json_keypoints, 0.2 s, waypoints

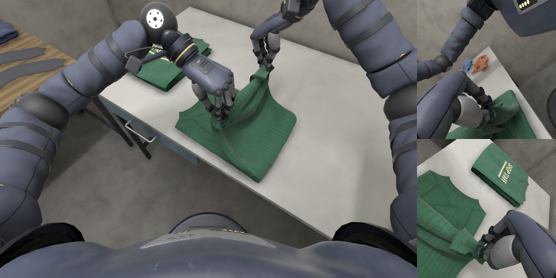R 577 -165 982, -14 -19 -97, 57 79 -24, 0, tips 16 34 124, 21 49 125, 2 50 126, -13 47 122, -28 49 110. L 388 -25 982, -18 -26 -95, 55 77 -32, 2, tips 16 -33 125, 22 -50 125, 6 -51 126, -13 -47 122, -28 -49 110. Base. Head 0 60. Camera 117 0 1331, 50 0 -87, 0 -100 0
{"right": {"points": [594.1, -141.8, 1098.2, 571.7, -172.5, 984.0, 583.2, -156.7, 979.2], "thumb": [15.5, 34.4, 124.3], "index": [21.3, 49.3, 125.4], "middle": [2.3, 49.6, 125.8], "ring": [-12.6, 47.5, 122.0], "little": [-27.7, 48.7, 109.5]}, "left": {"points": [409.6, 6.2, 1096.0, 393.8, -16.2, 978.7, 381.4, -33.5, 985.7], "thumb": [15.7, -33.0, 125.5], "index": [21.7, -49.7, 125.5], "middle": [5.8, -51.0, 126.4], "ring": [-13.1, -47.3, 121.8], "little": [-27.9, -49.1, 109.6]}, "base": [0.0, 0.0, 0.000], "head": [-0.002, 1.048]}

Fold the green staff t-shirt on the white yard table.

{"right": {"points": [608.2, -122.1, 1076.7, 584.6, -154.7, 963.2, 596.0, -139.0, 958.1], "thumb": [18.8, 66.4, 109.7], "index": [18.7, 31.0, 116.3], "middle": [4.6, 40.4, 120.5], "ring": [-12.6, 47.4, 122.0], "little": [-27.5, 49.2, 109.1]}, "left": {"points": [424.4, 26.5, 1072.8, 405.8, 0.2, 956.8, 394.9, -15.1, 963.7], "thumb": [19.0, -69.0, 108.5], "index": [18.5, -29.8, 116.2], "middle": [5.1, -40.4, 120.7], "ring": [-12.9, -47.1, 121.3], "little": [-27.8, -49.5, 109.5]}, "base": [0.0, 0.0, 0.001]}
